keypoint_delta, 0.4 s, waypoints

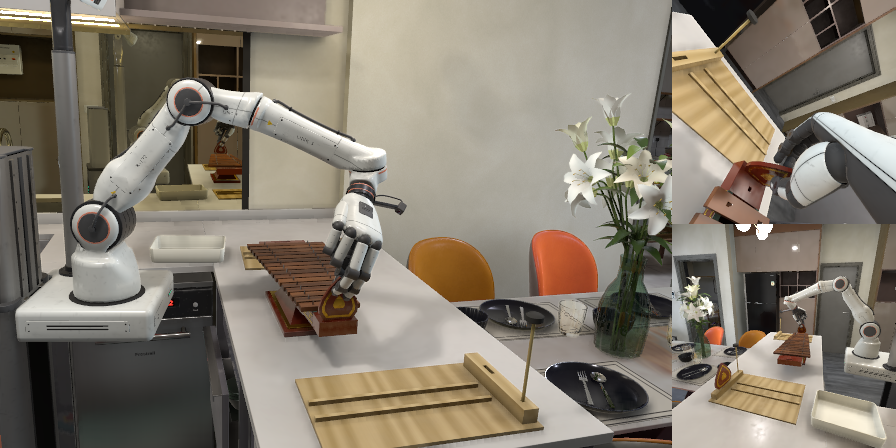R 30 402 1098, -38 91 -17, 22 -9 -97, 22, tips 22 45 177, 34 88 178, 9 88 178, -14 57 91, -30 55 83. Base. Camera 589, 1 24 97, 100 -5 0

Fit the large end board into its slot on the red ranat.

R497432536504502506512504498t500500500i500500500m500500500r500500503l500500501 B500500500
